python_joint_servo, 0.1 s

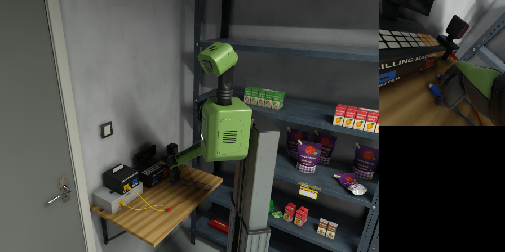R joints -24 38 83 -73 121, 205 -528 25, 3 -4 -100, -32 -95 3, 35, tips 15 22 124, 21 72 125, 4 72 125, -13 72 122. Torso joints 912. Base. Camera 372 1061 1057, -15 -91 -38, -99 16 1
arm.servo_j([-0.428, 0.658, 1.450, -1.276, 2.115])
arm.gripper.move(0.035)
arm.move_thumb(0.015, 0.022, 0.124)
arm.move_index(0.021, 0.072, 0.125)
arm.move_middle(0.004, 0.072, 0.125)
arm.move_ring(-0.013, 0.072, 0.122)
torso.move(0.912)
base.move(0.000, 0.000, 0.000)

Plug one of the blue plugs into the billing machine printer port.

arm.servo_j([-0.394, 0.639, 1.394, -1.249, 2.090])
arm.gripper.move(0.028)
arm.move_thumb(0.015, 0.026, 0.124)
arm.move_index(0.021, 0.068, 0.125)
arm.move_middle(0.004, 0.068, 0.125)
arm.move_ring(-0.013, 0.068, 0.122)
base.move(0.000, 0.000, 0.001)
